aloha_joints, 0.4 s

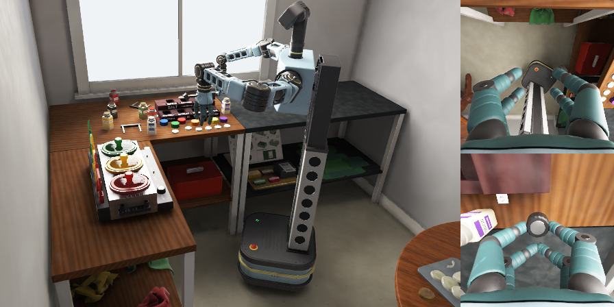R joints 83 68 -108 61 -80 68 -128, 474 -552 87, 0 0 -100, 48 -88 0, 27, tips 19 -20 130, 19 22 131, -19 5 125, -19 -5 125. L joints 115 69 -107 117 -80 91 -14, 419 281 278, 0 0 -100, 50 -87 0, 45, tips 18 31 131, 19 -31 131, -19 -30 131, -19 30 131. Torso joints 753. Base. Camera 114 1837 1013, 10 -86 -49, -99 -15 6
[2.008, 1.209, -1.873, 2.036, -1.388, 1.594, -0.240, 0.41, 0.018, 0.031, 0.131, 0.019, -0.031, 0.131, -0.019, -0.030, 0.131, -0.019, 0.030, 0.131, 1.455, 1.193, -1.879, 1.067, -1.402, 1.180, -2.228, 0.24, 0.019, -0.020, 0.130, 0.019, 0.022, 0.131, -0.019, 0.005, 0.125, -0.019, -0.005, 0.125, 0.753, 0.000, 0.000, 0.000]

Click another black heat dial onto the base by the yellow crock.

[2.002, 1.209, -1.877, 2.036, -1.394, 1.587, -0.240, 0.41, 0.018, 0.032, 0.131, 0.019, -0.031, 0.131, -0.019, -0.029, 0.131, -0.019, 0.030, 0.131, 1.626, 1.288, -1.841, 1.420, -1.524, 1.360, -1.875, 0.10, 0.019, 0.006, 0.118, 0.019, -0.019, 0.107, -0.019, -0.016, 0.111, -0.019, 0.016, 0.112, 0.756, 0.000, 0.000, 0.000]
